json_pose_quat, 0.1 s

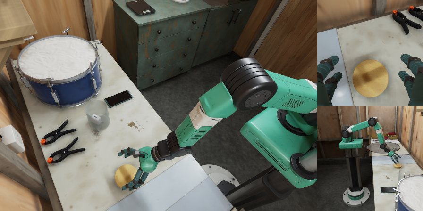R 301 621 93, 27 68 -68, 93 -36 0, 116, tips 18 -66 146, 18 66 146, -18 66 147, -18 -66 147. Camera 72 731 842, 45 -43 -78, -57 -82 12
{"arm": {"position": [0.301, 0.621, 0.093], "rotation": [0.226, -0.756, -0.517, -0.331], "gripper": 0.116, "thumb": [0.018, -0.066, 0.146], "index": [0.018, 0.066, 0.146], "middle": [-0.018, 0.066, 0.147], "ring": [-0.018, -0.066, 0.147]}}

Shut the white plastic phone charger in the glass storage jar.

{"arm": {"position": [0.301, 0.621, 0.081], "thumb": [0.018, -0.067, 0.147], "index": [0.018, 0.066, 0.147], "ring": [-0.018, -0.066, 0.146]}}
